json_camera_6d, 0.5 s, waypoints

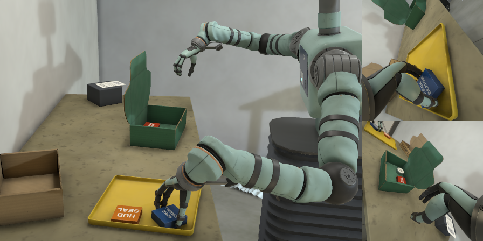R 13 -188 1608, -18 95 24, -80 0 -60, 36, tips 13 15 105, 18 64 105, 4 64 105. L -26 215 927, -24 95 20, 55 30 -78, 60, tips 13 -2 105, 17 -75 106, 4 -75 105. Base. Camera 537, 4 -94 -34
{"right": {"position": [0.013, -0.188, 1.608], "rotation": [0.571, 0.301, -0.764, -0.801, -0.003, -0.599], "gripper": 0.036, "thumb": [0.013, 0.015, 0.105], "index": [0.018, 0.064, 0.105], "middle": [0.004, 0.064, 0.105]}, "left": {"position": [-0.026, 0.215, 0.927], "rotation": [0.804, 0.075, 0.589, 0.545, 0.300, -0.783], "gripper": 0.060, "thumb": [0.013, -0.002, 0.105], "index": [0.017, -0.075, 0.106], "middle": [0.004, -0.075, 0.105]}, "base": [0.000, 0.000, 0.000]}

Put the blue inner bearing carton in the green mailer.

{"right": {"position": [0.013, -0.188, 1.608], "rotation": [0.571, 0.301, -0.764, -0.800, -0.003, -0.599], "gripper": 0.036, "thumb": [0.013, 0.015, 0.105], "index": [0.018, 0.064, 0.105], "middle": [0.003, 0.064, 0.105]}, "left": {"position": [-0.026, 0.211, 0.926], "rotation": [0.804, 0.075, 0.589, 0.545, 0.300, -0.783], "gripper": 0.041, "thumb": [0.013, -0.016, 0.105], "index": [0.018, -0.064, 0.105], "middle": [0.004, -0.067, 0.105]}, "base": [0.000, 0.000, 0.000]}
